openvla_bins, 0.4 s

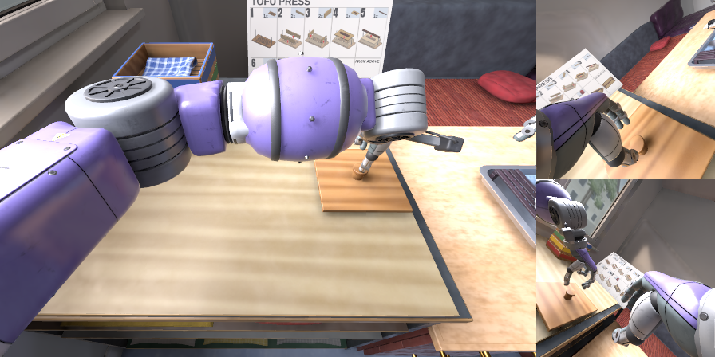R 415 -40 355, -22 21 95, -38 -92 11, 50, tips 15 15 124, 24 79 126, 6 79 125, -10 40 66. L 206 -47 488, 3 58 81, -36 77 -53, 46, tips 15 -16 124, 24 -77 125, 6 -77 125, -10 -41 66. Base. Head 0 50. Camera 436, 0 -64 -77

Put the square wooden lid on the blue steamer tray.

128 128 128 128 128 128 132 128 128 128 128 128 128 128 128 128 128 128 128 129 133 134 128 128 128 123 128 128 128 128 128 128 128 128 128 128 128 128 128 128 128 128 128
